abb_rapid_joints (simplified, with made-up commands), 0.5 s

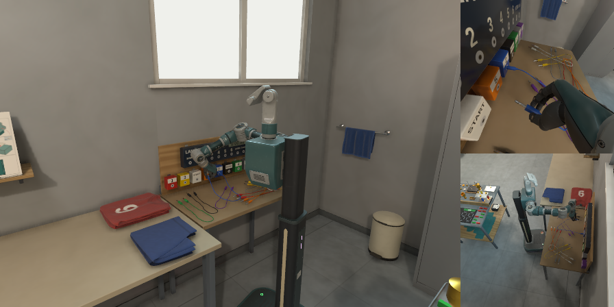R joints 96 18 -117 83 -98 102 12, 576 -134 920, 35 -15 -92, -50 -86 -5, 9, tips 16 32 125, 24 57 126, 6 57 125, -10 41 57, -21 42 51. Torso joints 706. Base. Camera -601 1145 1556, 59 -76 -26, -79 -61 0
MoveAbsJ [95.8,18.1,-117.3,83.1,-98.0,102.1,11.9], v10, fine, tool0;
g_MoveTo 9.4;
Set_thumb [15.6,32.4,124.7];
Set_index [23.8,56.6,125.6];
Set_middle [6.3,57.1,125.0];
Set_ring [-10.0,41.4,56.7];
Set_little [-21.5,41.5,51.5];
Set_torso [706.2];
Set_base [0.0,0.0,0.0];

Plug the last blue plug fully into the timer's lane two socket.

MoveAbsJ [109.7,28.6,-118.6,106.9,-105.7,104.1,25.7], v300, fine, tool0;
g_MoveTo 0.0;
Set_thumb [17.7,46.6,119.6];
Set_index [21.8,49.2,123.3];
Set_middle [5.7,51.2,122.7];
Set_ring [-10.0,43.4,55.7];
Set_little [-21.2,41.6,51.3];
Set_base [0.1,0.0,0.0];
